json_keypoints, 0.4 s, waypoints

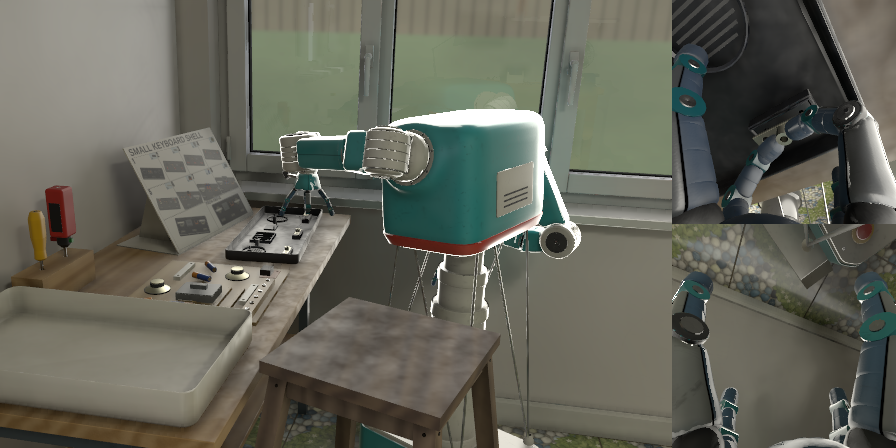R 152 -253 553, -2 2 -100, 99 13 -2, 126, tips 0 -73 123, 72 0 123, 0 72 123, -72 0 123. L 544 -5 759, 0 0 -100, 72 -69 0, 7, tips 0 11 111, 76 0 122, 0 -10 111, -76 0 122. Base. Camera -731 1392 1291, 61 -74 -29, -76 -64 3
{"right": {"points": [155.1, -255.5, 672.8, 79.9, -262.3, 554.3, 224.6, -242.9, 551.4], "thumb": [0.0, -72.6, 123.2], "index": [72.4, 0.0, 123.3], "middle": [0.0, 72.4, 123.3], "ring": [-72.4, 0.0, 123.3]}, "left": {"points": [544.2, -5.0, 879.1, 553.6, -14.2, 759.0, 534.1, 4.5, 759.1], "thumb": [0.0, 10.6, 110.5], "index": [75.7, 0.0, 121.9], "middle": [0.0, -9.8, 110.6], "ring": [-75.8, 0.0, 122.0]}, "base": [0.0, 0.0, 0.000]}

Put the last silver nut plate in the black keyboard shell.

{"right": {"points": [155.1, -255.5, 672.8, 79.8, -262.3, 554.4, 224.6, -242.9, 551.3]}, "left": {"points": [543.7, -4.7, 867.5, 550.7, -11.4, 747.5, 536.3, 2.5, 747.5], "thumb": [0.0, 4.5, 106.2], "index": [75.3, 0.0, 122.0], "middle": [0.0, 0.0, 104.3], "ring": [-75.5, 0.0, 122.1]}, "base": [0.1, 0.0, 0.000]}
